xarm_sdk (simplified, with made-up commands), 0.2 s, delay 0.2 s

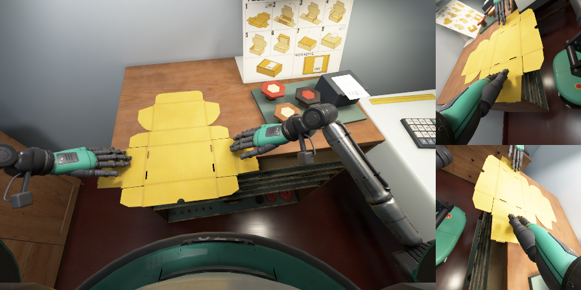R 382 -143 837, -3 -10 -99, 29 95 -10, 27, tips 55 104 74, 27 143 97, 11 149 107, -18 145 97, -39 121 87. L 309 360 832, -4 8 -100, -57 82 9, 28, tips 56 -104 75, 27 -142 99, 7 -151 104, -17 -144 98, -40 -121 88. Base. Head 0 54. Camera 96 -1 1358, 53 0 -84, 0 -100 0
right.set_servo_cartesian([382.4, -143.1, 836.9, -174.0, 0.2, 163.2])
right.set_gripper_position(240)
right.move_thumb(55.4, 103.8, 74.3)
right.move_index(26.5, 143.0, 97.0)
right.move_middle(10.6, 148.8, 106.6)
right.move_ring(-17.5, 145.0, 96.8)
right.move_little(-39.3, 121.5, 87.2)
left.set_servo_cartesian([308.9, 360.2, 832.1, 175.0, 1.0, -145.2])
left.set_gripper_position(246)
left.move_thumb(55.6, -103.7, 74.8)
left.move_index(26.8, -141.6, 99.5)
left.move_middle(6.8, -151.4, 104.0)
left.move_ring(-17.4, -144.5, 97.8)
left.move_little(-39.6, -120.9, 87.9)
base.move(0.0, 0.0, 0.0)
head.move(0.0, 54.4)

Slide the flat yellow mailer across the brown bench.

right.set_servo_cartesian([321.6, -106.2, 864.7, -175.4, -0.2, 161.8])
right.set_gripper_position(243)
right.move_index(26.6, 143.3, 96.8)
right.move_middle(5.3, 150.6, 104.8)
right.move_ring(-17.4, 145.0, 96.9)
right.move_little(-40.2, 123.3, 84.5)
left.set_servo_cartesian([363.6, 383.2, 842.9, 178.6, 0.6, -145.1])
left.set_gripper_position(189)
left.move_thumb(55.7, -104.1, 75.1)
left.move_index(27.5, -144.4, 95.5)
left.move_middle(9.0, -140.1, 114.3)
left.move_ring(-17.2, -144.2, 97.9)
left.move_little(-39.5, -121.2, 86.6)
base.move(0.1, 0.0, 0.0)
